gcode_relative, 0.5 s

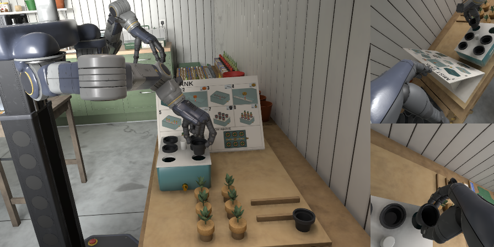R 487 -154 165, 0 0 -100, 94 -33 0, 46, tips 15 16 124, 24 77 125, 6 77 125, -10 42 56, -22 41 51. L 300 226 360, 0 0 -100, -92 40 0, 96, tips 15 12 123, 21 -106 124, 4 -106 125, -13 -107 122, -28 -104 102. Base. Camera 477 -1002 560, -3 93 -37, 100 1 -6

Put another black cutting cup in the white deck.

T1 G91 G1 X-3.1 Y-1.9 Z-38.5 A0.0 B0.1 C0.5 S31.0
